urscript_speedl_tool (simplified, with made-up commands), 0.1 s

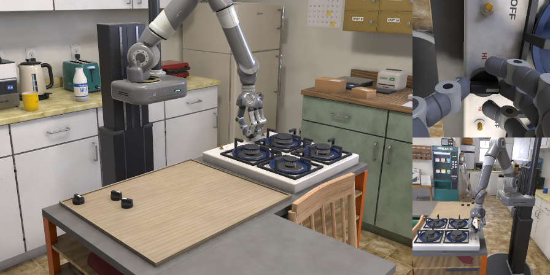R 191 563 1916, 5 100 -5, 69 -7 -72, 30, tips 0 -24 176, 30 12 175, 0 30 179, -30 13 175. Base. Camera 645, 0 30 96, 100 0 0

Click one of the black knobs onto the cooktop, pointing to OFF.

speedl(in_tool([0.004, 0.003, 0.016, 0.00, 0.00, 0.00]), a=5)
rq_move(229)
set_thumb([0.000, 0.000, 0.000])
set_index([0.000, 0.000, 0.000])
set_middle([0.000, 0.000, 0.000])
set_ring([0.000, 0.000, 0.000])
set_base([0.000, 0.000, 0.00])
